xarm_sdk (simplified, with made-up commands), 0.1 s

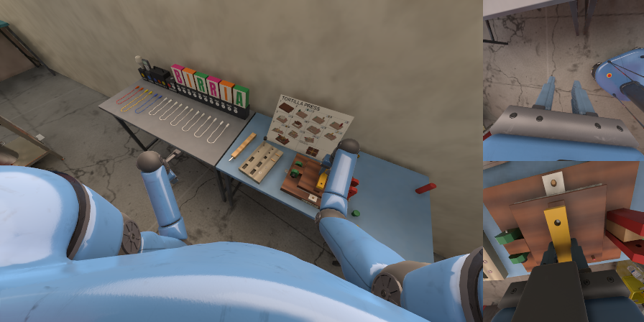R 559 -357 124, 0 0 -100, -36 -93 0, 29. L 382 382 198, 21 11 -97, -58 -79 -22, 34. Base. Camera 99 11 870, 53 8 -84, 16 -99 0
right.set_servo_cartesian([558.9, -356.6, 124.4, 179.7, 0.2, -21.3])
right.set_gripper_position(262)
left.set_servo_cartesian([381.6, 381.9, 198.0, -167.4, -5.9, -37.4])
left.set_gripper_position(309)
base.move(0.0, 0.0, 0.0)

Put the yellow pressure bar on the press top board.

right.set_servo_cartesian([559.1, -356.6, 119.1, 179.7, 0.1, -21.3])
right.set_gripper_position(0)
left.set_servo_cartesian([381.7, 382.0, 198.0, -167.5, -5.9, -37.4])
base.move(0.0, 0.2, 0.0)
